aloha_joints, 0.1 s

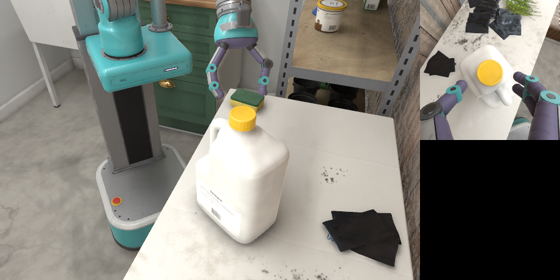R joints -14 43 54 -40 61 115, 669 76 302, 59 -19 -79, -30 -95 0, 61, tips 0 -38 122, 10 37 123, -10 37 123. Torso joints 575. Camera 1078 -180 606, -68 33 -66, 43 90 0
[-0.243, 0.753, 0.940, -0.706, 1.060, 2.006, 0.58, 0.000, -0.038, 0.122, 0.010, 0.037, 0.123, -0.010, 0.037, 0.123, 0.575]

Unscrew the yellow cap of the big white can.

[-0.234, 0.792, 0.918, -0.696, 1.041, 2.007, 0.58, 0.000, -0.039, 0.122, 0.010, 0.037, 0.123, -0.010, 0.038, 0.123, 0.575]
